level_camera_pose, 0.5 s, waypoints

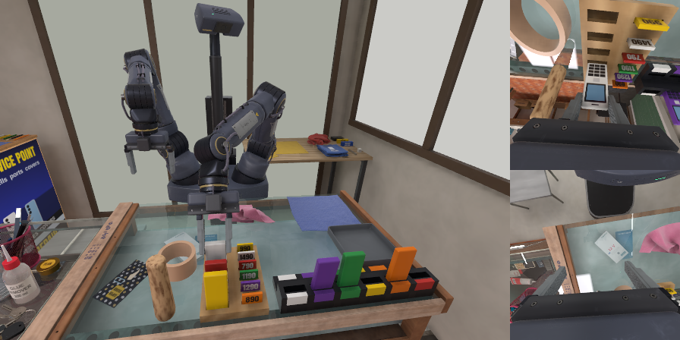R -320 304 690, 0 100 0, 100 0 8, 110. L -80 363 405, 8 82 -57, 99 0 13, 45. Base. Camera 1405, 1 40 92, 100 -2 0
R420576423500600500600500508110 L480591351508582443599500513045 B500500500

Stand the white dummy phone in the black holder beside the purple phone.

R420576422500600500600500508110 L492584352508582443599500513041
